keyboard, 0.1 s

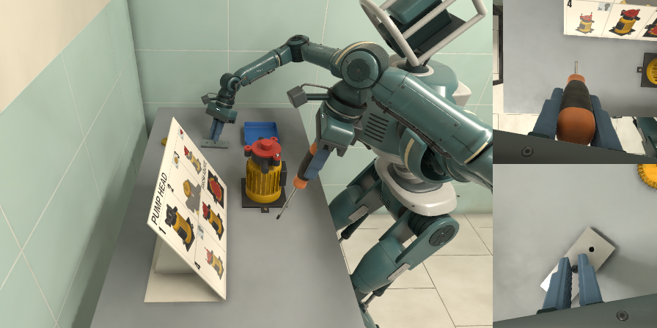R -100 771 1208, -28 90 -32, -74 1 67, 9. L 132 426 572, -27 96 3, 13 0 99, 29. Base. Camera 808, 2 59 80, 100 -3 0

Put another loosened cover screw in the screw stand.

R> f3 x9 L> x29
